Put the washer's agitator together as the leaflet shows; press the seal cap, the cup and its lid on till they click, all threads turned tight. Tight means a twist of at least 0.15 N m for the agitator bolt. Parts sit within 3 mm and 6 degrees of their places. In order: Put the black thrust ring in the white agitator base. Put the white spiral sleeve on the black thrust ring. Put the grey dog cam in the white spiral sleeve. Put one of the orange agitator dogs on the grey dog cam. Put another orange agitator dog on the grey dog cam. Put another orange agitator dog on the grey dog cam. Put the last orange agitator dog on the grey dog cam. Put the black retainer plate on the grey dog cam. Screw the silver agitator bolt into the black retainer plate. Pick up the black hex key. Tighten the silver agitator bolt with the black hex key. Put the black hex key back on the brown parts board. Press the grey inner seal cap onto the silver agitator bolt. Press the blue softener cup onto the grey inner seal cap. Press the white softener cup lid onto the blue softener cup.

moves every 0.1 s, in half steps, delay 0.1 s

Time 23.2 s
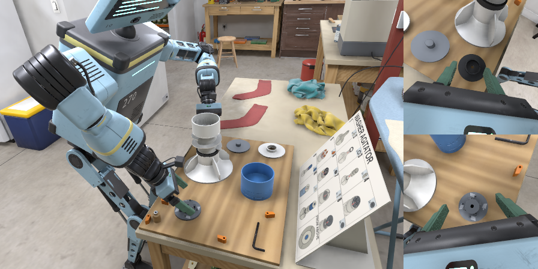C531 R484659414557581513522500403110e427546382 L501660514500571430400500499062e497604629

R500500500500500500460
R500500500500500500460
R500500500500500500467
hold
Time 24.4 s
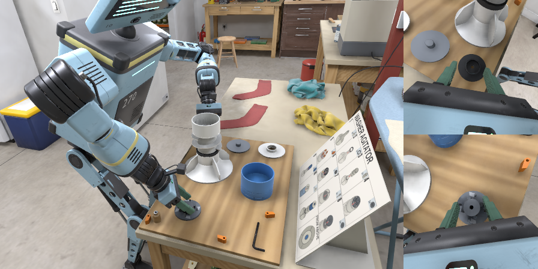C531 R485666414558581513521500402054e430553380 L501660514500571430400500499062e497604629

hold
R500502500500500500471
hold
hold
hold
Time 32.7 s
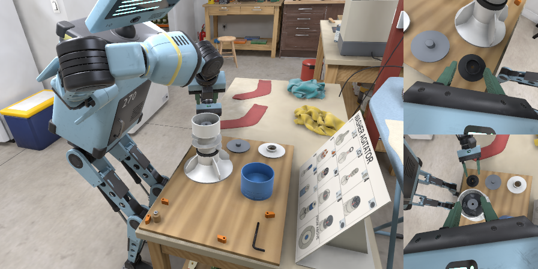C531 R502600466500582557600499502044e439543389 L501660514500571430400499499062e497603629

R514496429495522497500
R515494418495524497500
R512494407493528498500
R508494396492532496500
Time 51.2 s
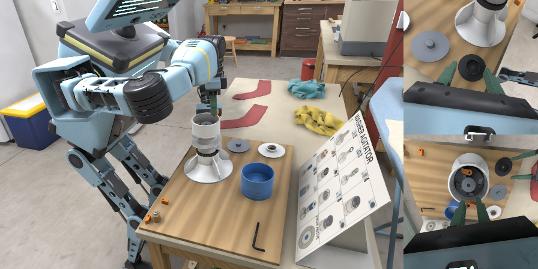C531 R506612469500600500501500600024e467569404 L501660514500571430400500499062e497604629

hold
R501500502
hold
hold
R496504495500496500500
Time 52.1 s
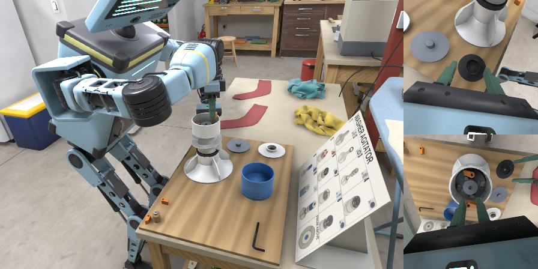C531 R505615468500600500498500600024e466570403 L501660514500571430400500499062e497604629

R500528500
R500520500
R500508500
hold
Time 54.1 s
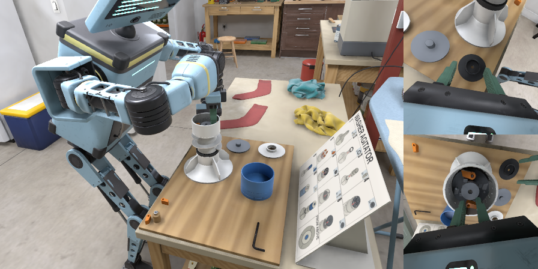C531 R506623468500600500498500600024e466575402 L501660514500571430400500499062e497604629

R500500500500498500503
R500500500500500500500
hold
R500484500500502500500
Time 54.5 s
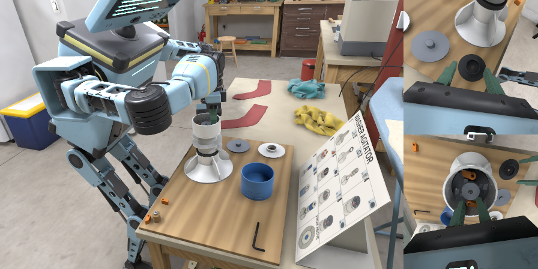C531 R506623468500600500497500600027e466575402 L501660514500571430400499499062e497604629

R497452500500504500500
R481434487500520500500
R457442460500544500500
R436468434500558500500e437478435
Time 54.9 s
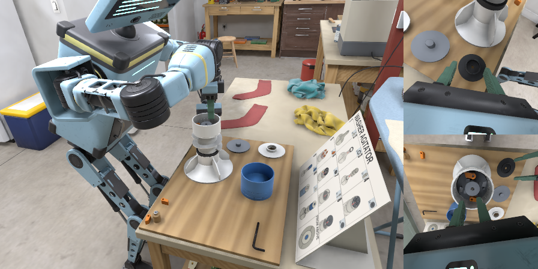C531 R501611464500600500515500599027e462569398 L501660515500571429400499499062e497604629

R420498418500562500500e417490423
R415530415500564500500
R420556418500564500500
R426580426500564503500
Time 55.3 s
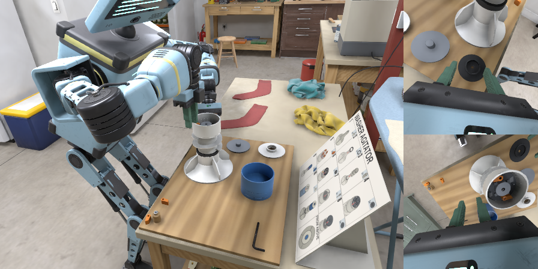C531 R482619444501600500564500577027e442571381 L501660514500571430400499499062e497604629

R433592434501562502500
R439598438500562500500
R443602443500560500500e406540471
R447606448500560500500e414534480
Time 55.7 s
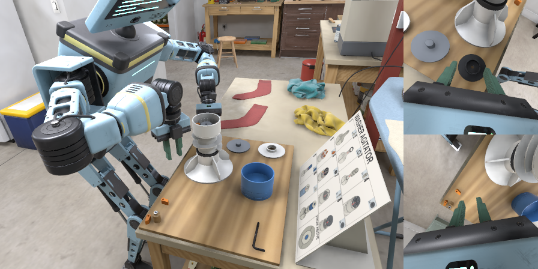C531 R470638432500600500590500544027e421582372 L501660514500571430400500499062e497603629

R452606451500560500500
R464592465500550500500
R480570482500536500500
R495544494500522500500
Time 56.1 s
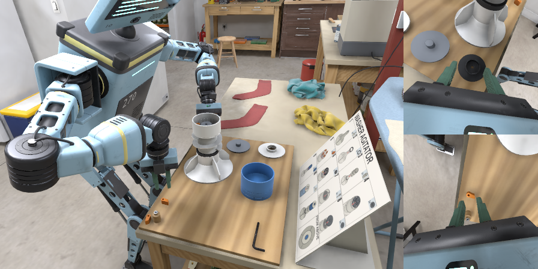C531 R462659424500600500600500508027e409588370 L501660514501571430400500499062e497604629

R499522498500510500500
R500508500
hold
hold
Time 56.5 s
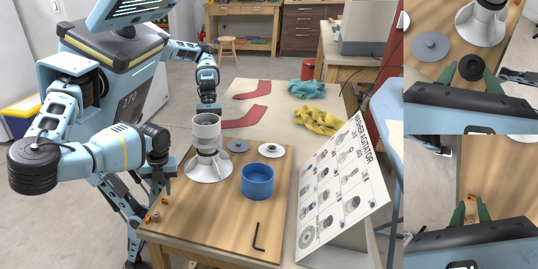C531 R462662424500600500600500503027e408590370 L501660514500571430400500499062e497604629

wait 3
R503516503500502500509
R504532507497504500500
R502534506497504500500
R501526504500502500500
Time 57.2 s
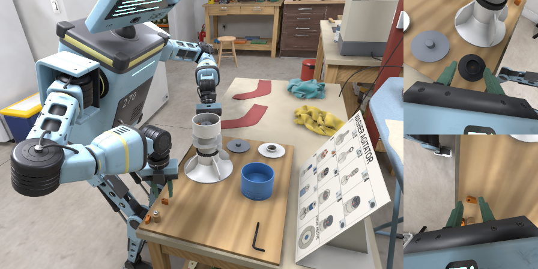C531 R462666425500600499600500501036e411592371 L501660514500571430400499499062e497604629

R501514502
hold
hold
R500500500500500500487
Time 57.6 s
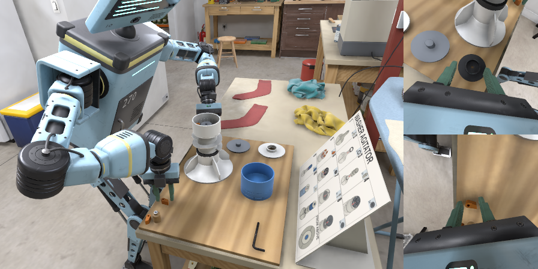C531 R463669425500600499600500501036e411593371 L501660514500571430400500499062e497604629

hold
hold
hold
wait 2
R500472500500502500495
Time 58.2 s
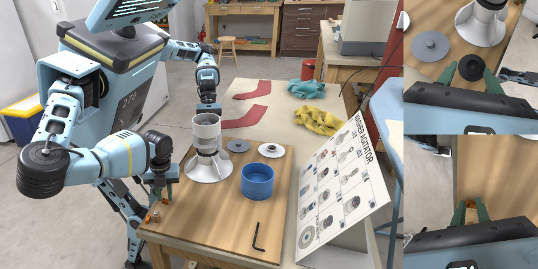C531 R463669425500600499600500501024e412593371 L501660514500571430400500499062e497604629

R501440502
R512414511e510464497
R525398524
R539394538
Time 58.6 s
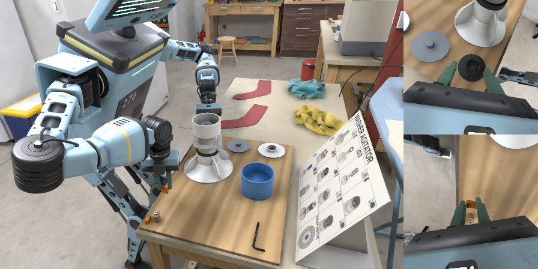C531 R465651427500600500600500500024e414586371 L501660514500571430400500499062e497604629

R546400547
R552404551
R554408554e587456530
R558412558e588448539
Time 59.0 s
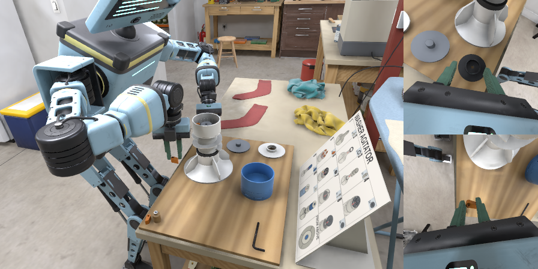C531 R476629439500600500600500500024e432578376 L501660514501571430400500499062e497604629

R563418562499502498500e590454547
R566426565e587462553
R567436566e581460561
R567448566
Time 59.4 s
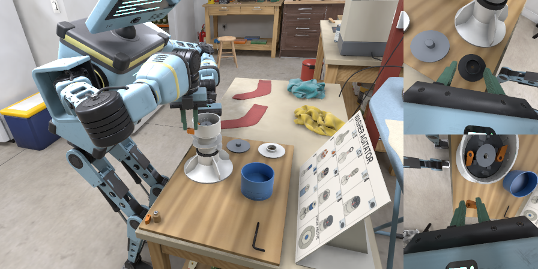C531 R490612453500600499600500499024e451569388 L501660514500571430400499499062e497604629

R562466560
R539502538
R517524517
R504526505
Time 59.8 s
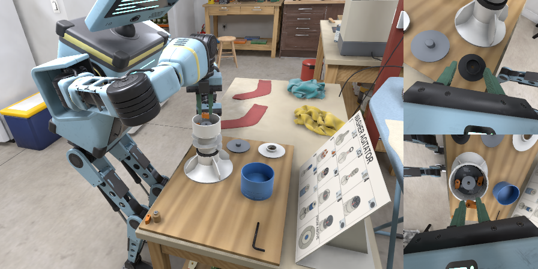C531 R500611462500600499600500499024e460567397 L501660515500571430400499499062e496603628

R500512500
R500504500
hold
hold
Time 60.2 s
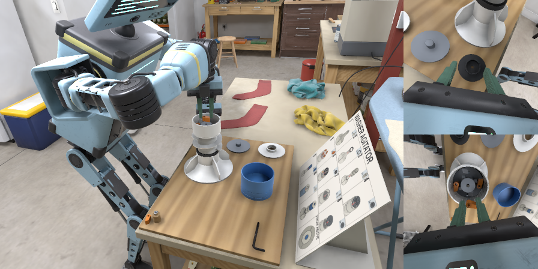C531 R500612463500600500600500499024e461568397 L501660514500571430400500499062e496603628

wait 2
R497502505501496502500
R494506508501494502500
R495512507500494500500
R498516504
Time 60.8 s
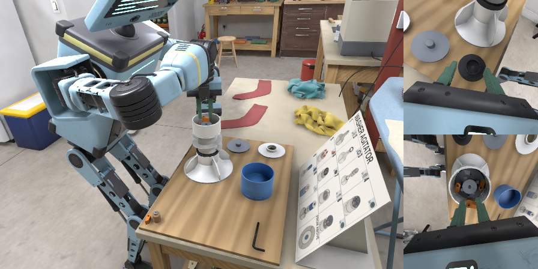C531 R499614464500600500600500503024e461569397 L501660514500571430400500499062e496603628

R498522501
R498526501
R500520500
R500510500
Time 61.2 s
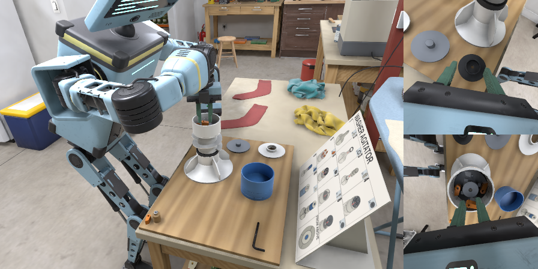C531 R498619464500600500600500503024e461571397 L501660514500571430400499499062e496603628

hold
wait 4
R502502499
R500504497500498500500
R499508496
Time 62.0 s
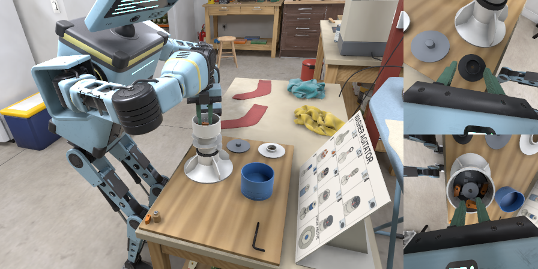C531 R499619464500600500600500503024e461572397 L501660514500571430400500499062e496603628

R499508496500498500500
R497508497
R499510498
R500510500
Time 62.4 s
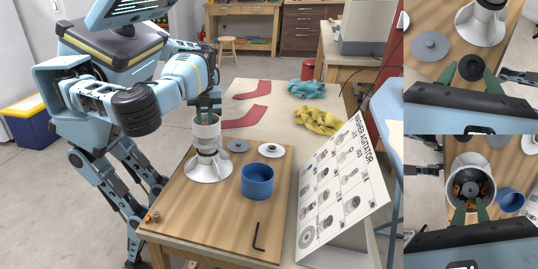C531 R498621463500600500600500505024e461573396 L501660514500571430400500499062e496603628

R501510502
R500508500
hold
R500500500
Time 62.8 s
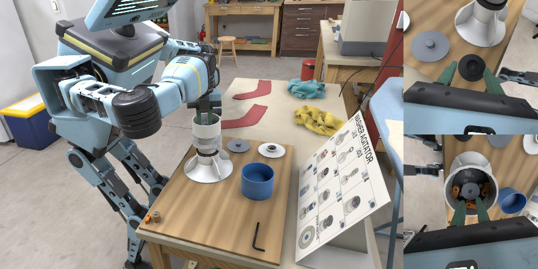C531 R498623463500600500600500504024e461574396 L501660514500571430400499499062e496603628

hold
hold
R500500500500500500510
R500500500500500500503
hold
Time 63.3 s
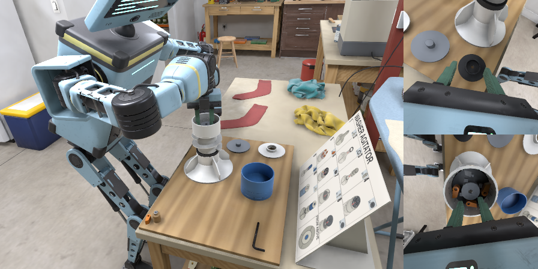C531 R498623463500600500600500504034e461574396 L501660514500571430400499499062e496603628

hold
R500490500
R501474502
R498466501
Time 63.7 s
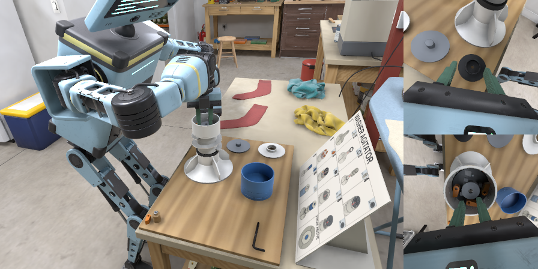C531 R498620463500600500600500504027e461572396 L501660514500571430400499499062e496603628

R495470497500504500500
R490480488500508500500
R486488480500510500500
R474492465500516500500e468492470
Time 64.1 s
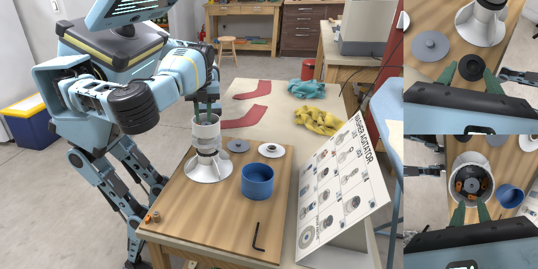C531 R496615461500600500600500499027e458570394 L501660514500571430400499499062e496603628

R456492443500526500500e443494449
R440494423500538500500e418500435
R427500407500546500500e392502428
R422516401500550500500
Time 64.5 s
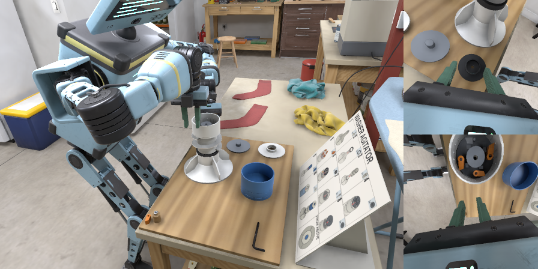C531 R484614445501600500596500473027e441570381 L501660514500571430400499499062e497604629

R424536404500554500500
R428558409500554503500
R434568417500552500500
R438580421500550500500
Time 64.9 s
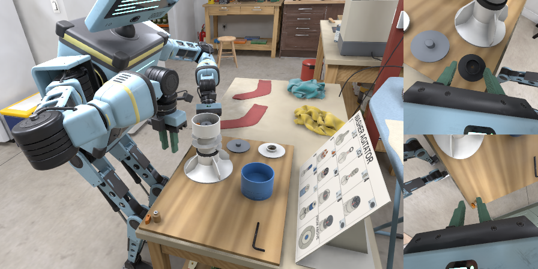C531 R468626424501600500577500436027e412577371 L501660514500571430400499499062e496603628

R441586424500550500500
R445590429500548500500
R450592435498548501500
R461584452498542501500
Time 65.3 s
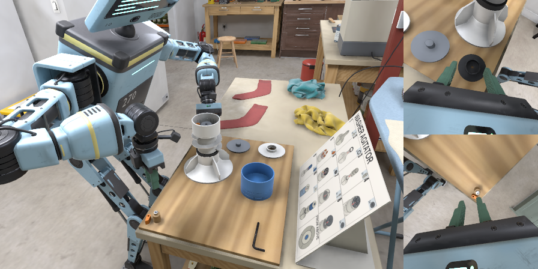C531 R456646408500600500548500412027e389582370 L501660514500571430400500499062e496603628

R480566475500530500500
R494542492500518500500
R500520497500510500500
R502508499
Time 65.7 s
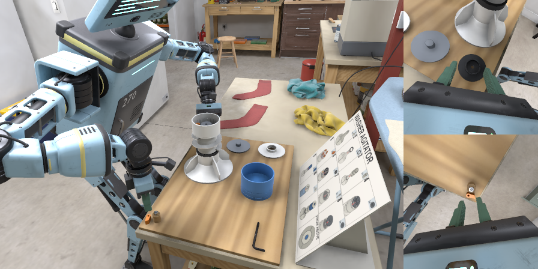C531 R453656404500600500533500406027e386583371 L501660514500571430400499499062e497603628

hold
hold
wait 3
R500518503500500500509
R500536503
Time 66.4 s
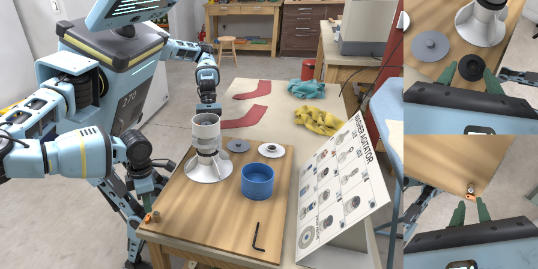C531 R453657404500600500533500405027e387583371 L501660514500571430400500499062e497603628

R500542503500498500500
R500542503
R500536503
R498528501499500498500
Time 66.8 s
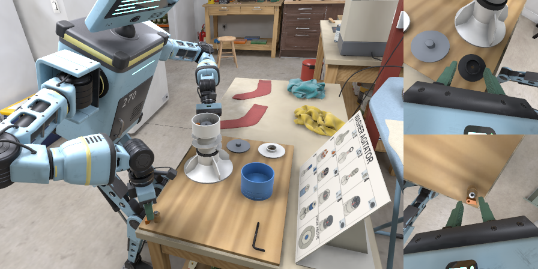C531 R453666405500600500534500406036e389586370 L501660514500571430400499499062e497603628

R497516500
hold
hold
hold
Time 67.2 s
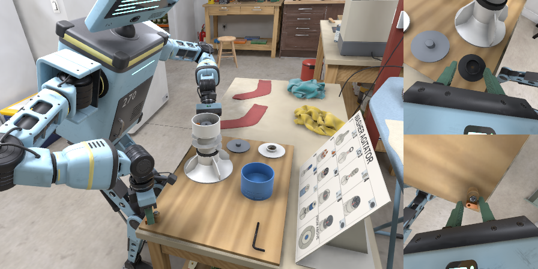C531 R453669405500600500534500406036e389586371 L501660514500571430400500499062e497603628

R500500500500500500487
hold
hold
R501500502
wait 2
R498468501500500500495
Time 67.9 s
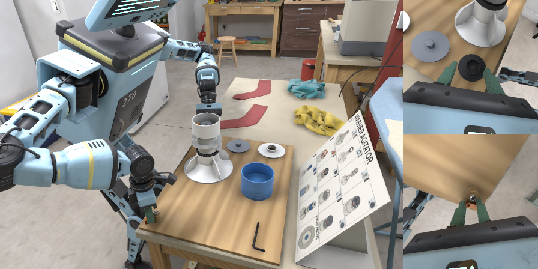C531 R453669405500600500533500406024e390586370 L501660514500571430400500499062e497603628

R497432503500502500500
R497402503500514500500
R502388509500530500500
R520386530498548501500
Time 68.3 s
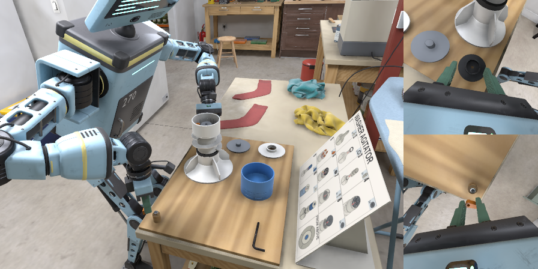C531 R452653406501600500526500403024e385582371 L501660514500571430400500499062e497603628

R537392555500562503500e572484487
R551402572501568502500
R560402586500574500500
R562414592498572501500
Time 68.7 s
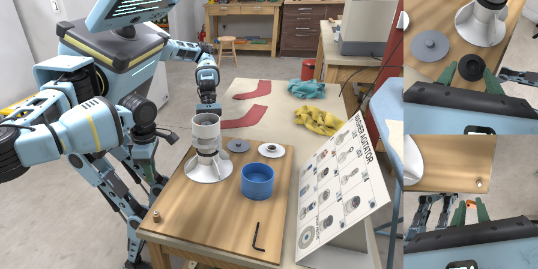C531 R463627421501600500473500404024e405578370 L501660514501571430400500499062e497604629

R563424593498572501500e642452526
R567434598500572500500
R571448602502574499500
R573468605502574499500
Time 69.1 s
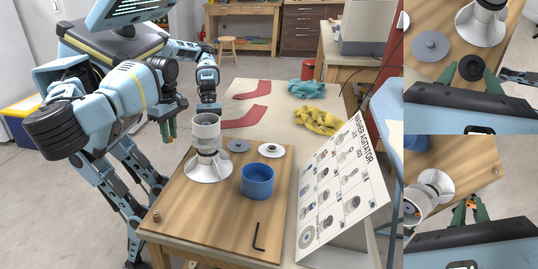C531 R475613440500600499431499427024e436567379 L501660514500571430400500499062e497603628

R574482610500574497500e617462580
R576500611499572498500e605466590
R573510605500566497500
R557512585502554499500
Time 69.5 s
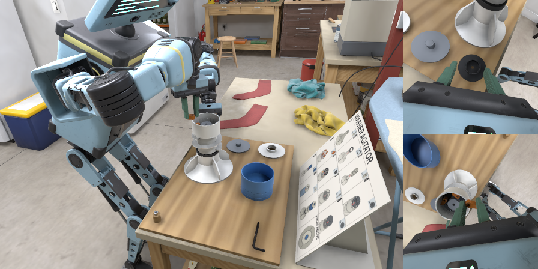C531 R491611465499600499403499474024e460561399 L501660514500571430400499499062e497604629

R541506560500538497500
R524506532500522497500
R511504514502510499500
hold
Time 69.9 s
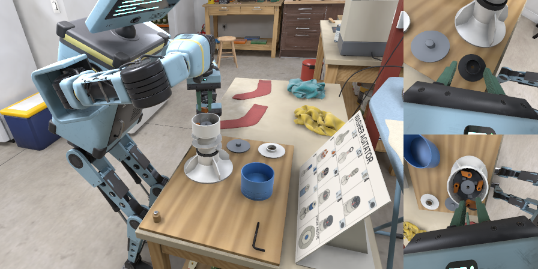C531 R499612476500600499400500499024e467560407 L501660514500571430400500499062e497604629

hold
hold
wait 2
R502504496500496500500
R505508493500494500500
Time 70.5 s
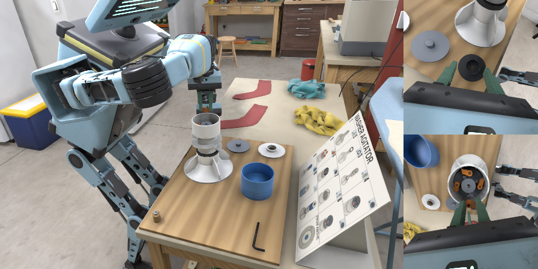C531 R499612476500600500400500499024e467560407 L501660514500571430400500499062e497604629

R505512496
R502516499
R500524500
R500526500
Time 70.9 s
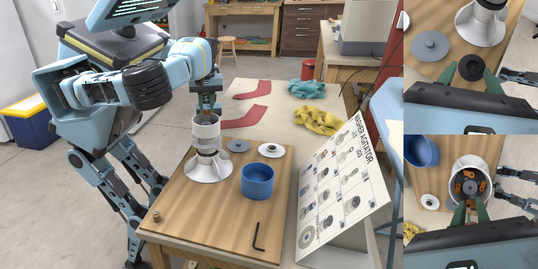C531 R500615476500600500400500497024e467563406 L501660514500571430400499499062e497604629

R500518500
R500508500
hold
hold
